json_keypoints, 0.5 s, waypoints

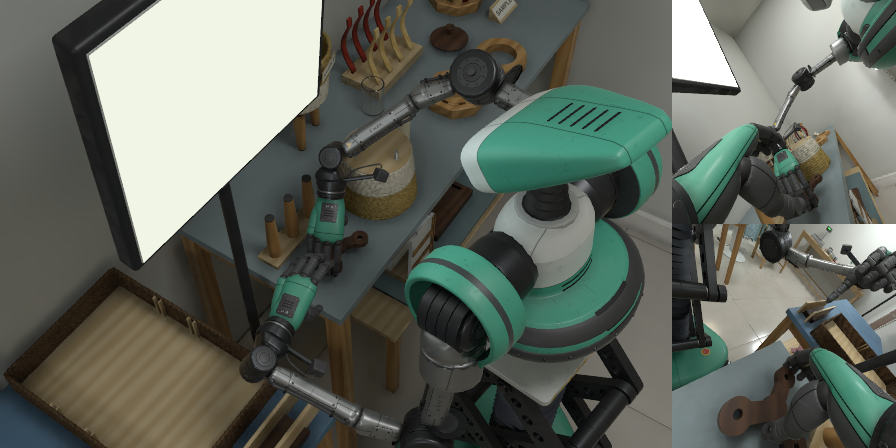R 436 94 46, 1 0 -100, -57 82 0, 83, tips 15 -1 125, 21 97 125, 3 96 125, -12 91 122, -27 93 108. L 330 236 178, 21 -74 -64, -25 59 -77, 78, tips 15 0 124, 21 -93 125, 4 -93 125, -12 -94 122, -28 -95 107. Base. Camera -351 832 1506, 45 -43 -78, -72 -69 -4
{"right": {"points": [435.7, 94.3, 166.0, 465.6, 52.0, 46.1, 407.3, 136.7, 45.8], "thumb": [15.3, -1.1, 124.6], "index": [21.1, 97.1, 125.0], "middle": [3.5, 96.4, 125.2], "ring": [-12.4, 90.9, 121.7], "little": [-27.3, 92.6, 107.7]}, "left": {"points": [305.4, 324.6, 254.4, 317.8, 264.7, 140.1, 342.4, 206.7, 215.1], "thumb": [15.1, -0.3, 124.1], "index": [21.0, -93.1, 125.2], "middle": [4.1, -93.3, 125.3], "ring": [-12.4, -93.8, 121.5], "little": [-28.0, -95.4, 106.8]}, "base": [0.0, 0.0, 0.000]}

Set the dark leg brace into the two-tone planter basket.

{"right": {"points": [456.2, 50.1, 270.3, 472.3, 9.7, 150.2, 439.7, 91.3, 150.4], "thumb": [16.1, 21.5, 124.8], "index": [20.4, 82.3, 126.1], "middle": [3.9, 89.0, 125.2], "ring": [-12.5, 91.1, 121.7], "little": [-27.2, 92.4, 107.8]}, "left": {"points": [305.2, 324.2, 255.3, 317.9, 264.4, 141.0, 342.4, 206.3, 216.2], "thumb": [15.3, 0.6, 124.2], "index": [21.0, -93.1, 124.8], "middle": [4.1, -93.9, 125.3], "ring": [-12.5, -93.6, 121.6]}, "base": [-0.4, 0.1, 0.000]}
